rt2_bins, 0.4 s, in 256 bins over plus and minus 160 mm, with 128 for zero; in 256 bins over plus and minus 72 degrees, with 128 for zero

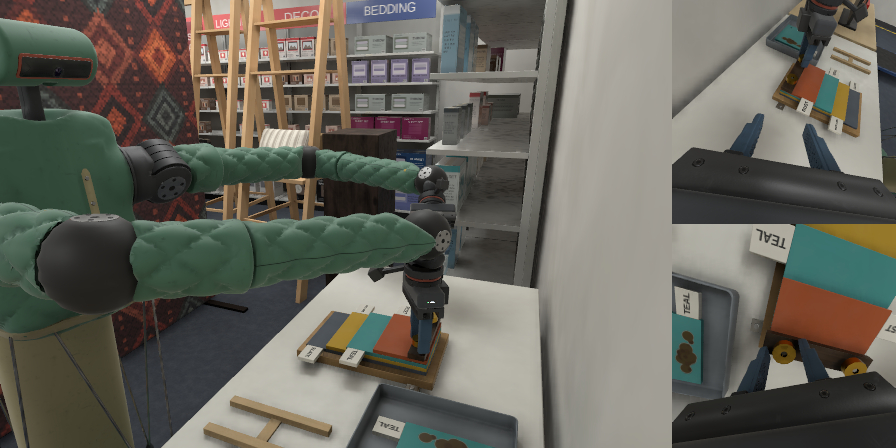R 784 350 78, 0 0 -100, -71 70 0, 41. L 672 606 159, 41 -67 -62, -85 -52 0, 55. Camera 1125 -296 530, -61 73 -30, 77 64 -1

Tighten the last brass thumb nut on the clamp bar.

0 128 128 128 128 128 129 249 128 128 128 128 128 128 127
